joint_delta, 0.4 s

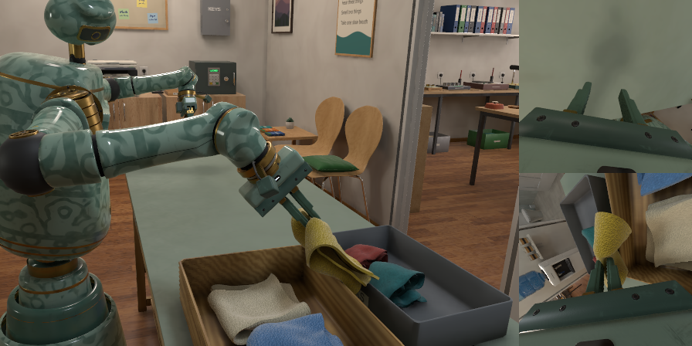R joints 115 103 -95 102 105 -67 109, 474 -598 178, 66 -4 -75, -75 2 -66, 8. L joints 75 78 -55 90 147 -116 51, 465 438 130, 0 -40 -91, -1 -91 40, 50. Torso joints 246. Base. Camera 148 -1268 469, 32 91 -28, 95 -32 2

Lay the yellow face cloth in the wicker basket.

R490548496539503488498497 L501500500500501499501500 B500500500
